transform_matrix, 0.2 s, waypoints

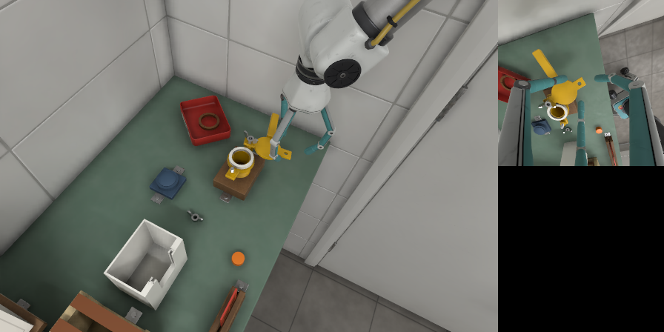R 127 -647 101, 0 0 -100, -39 92 0, 65, tips 0 -39 200, 33 19 199, -34 20 200. Base. Camera 220 -203 674, -1 -55 -83, -99 -9 8
matrix: -0.923 -0.386 0.004 0.127 -0.386 0.923 -0.001 -0.647 -0.004 -0.002 -1.000 0.101; gripper: 0.065; thumb: 0.000 -0.039 0.200; index: 0.033 0.019 0.199; middle: -0.034 0.020 0.200
base: 0.000 0.000 0.000

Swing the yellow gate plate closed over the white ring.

matrix: -0.915 -0.396 0.078 0.125 -0.393 0.918 0.049 -0.648 -0.091 0.014 -0.996 0.091; gripper: 0.040; thumb: 0.000 -0.025 0.200; index: 0.023 0.013 0.199; middle: -0.024 0.014 0.200
